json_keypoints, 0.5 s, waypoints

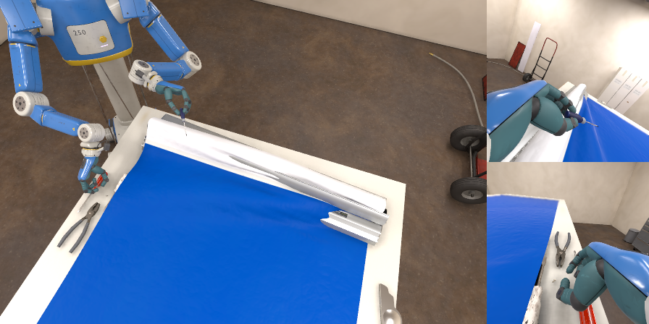R 733 -107 27, 50 27 -82, 47 -88 0, 5, tips 18 32 107, 18 61 108, 6 44 74. L 634 264 243, 94 0 -34, 0 -100 0, 7, tips 15 -36 124, 24 -58 124, 6 -58 125. Base. Camera 1430 188 1161, -48 21 -85, 34 94 4
{"right": {"points": [672.6, -139.1, 125.5, 726.9, -96.2, 26.7, 738.7, -118.2, 26.7], "thumb": [17.8, 32.4, 106.5], "index": [18.4, 61.4, 108.1], "middle": [5.8, 43.5, 73.9]}, "left": {"points": [520.7, 264.0, 284.2, 633.5, 250.2, 243.5, 633.6, 277.2, 243.4], "thumb": [15.0, -36.2, 123.7], "index": [23.8, -58.4, 124.4], "middle": [6.3, -57.8, 124.6]}, "base": [0.0, 0.0, 0.000]}

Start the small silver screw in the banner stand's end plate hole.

{"right": {"points": [712.4, -170.9, 127.1, 732.4, -104.3, 28.6, 754.4, -115.6, 28.5], "thumb": [17.9, 32.5, 106.9], "index": [18.2, 61.1, 108.4], "middle": [5.7, 43.7, 74.0]}, "left": {"points": [520.6, 263.6, 284.3, 633.4, 253.3, 243.6, 633.5, 273.3, 243.6], "thumb": [17.6, -54.2, 116.7], "index": [21.9, -48.6, 120.6], "middle": [5.5, -50.3, 121.6]}, "base": [0.0, -0.1, 0.000]}
